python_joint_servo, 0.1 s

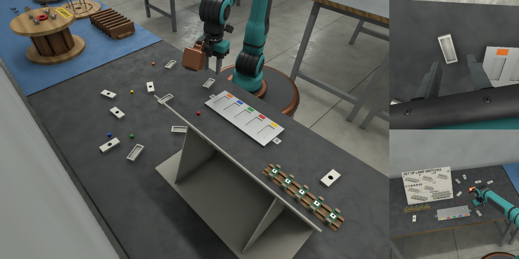R joints -27 -9 117 0 72 3, 493 221 83, 0 0 -100, -41 91 0, 42. Base. Camera 987 882 636, -35 -57 -74, -84 54 -1
arm.servo_j([-0.473, -0.163, 2.048, 0.001, 1.257, 0.047])
arm.gripper.move(0.042)
base.move(0.000, 0.000, 0.000)

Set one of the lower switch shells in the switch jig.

arm.servo_j([-0.448, -0.154, 2.091, 0.002, 1.207, -0.003])
